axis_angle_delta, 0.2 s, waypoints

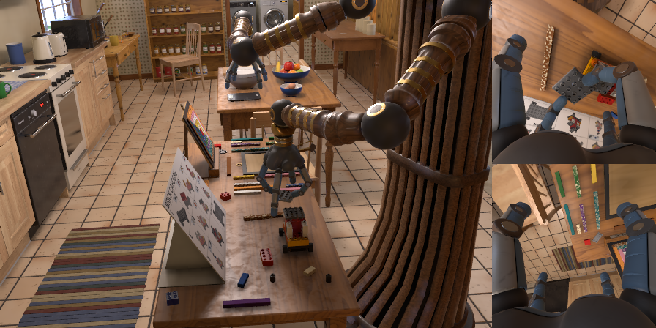R 259 -852 1074, 0 0 -100, 98 18 0, 195, tips 0 -110 179, 109 0 179, 0 109 179, -109 0 179. L 499 -30 891, 0 -1 -100, -73 69 0, 47, tips 0 34 164, 116 0 177, 0 -33 164, -119 0 176. Base. Camera 1150 1199 1598, -36 -85 -39, -91 41 -4

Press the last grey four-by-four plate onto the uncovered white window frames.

right position: 0.0 0.0 0.0; rotation: -0.98 0.15 0.09 0.1; thumb: 0.0 0.0 0.0; index: 0.0 0.0 0.0; middle: 0.0 0.0 0.0; ring: 0.0 0.0 0.0
left position: 0.8 4.5 0.4; rotation: 0.05 0.03 1.00 8.8; gripper: 3.2; thumb: 0.0 -0.4 -0.2; index: 0.0 0.0 0.0; middle: 0.0 0.7 -0.4; ring: 0.0 0.0 0.0
base: 0.0 0.0 0.0
